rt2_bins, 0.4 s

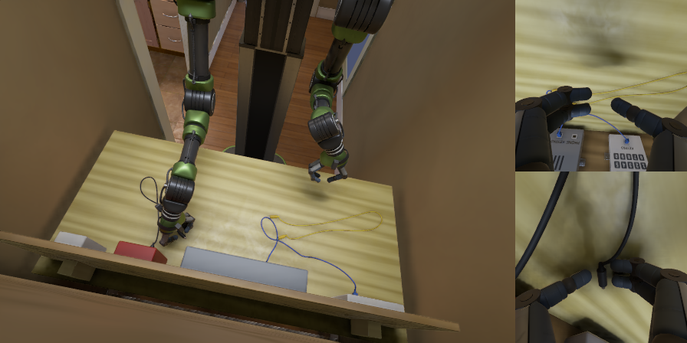R 597 -188 1, 7 11 -99, -88 48 0, 24, tips 0 -21 129, 12 20 130, -12 20 130. L 343 279 147, 24 0 -97, 0 100 0, 24, tips 0 21 130, 12 -20 131, -12 -20 131. Base. Camera 828 41 955, -50 0 -87, -17 98 10

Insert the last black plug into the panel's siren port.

0 128 128 128 128 128 128 222 128 132 128 128 125 128 128 124 128 128 128 128 128 128 128 206 128 128 128 128 128 128 128 128 128 128 128 128
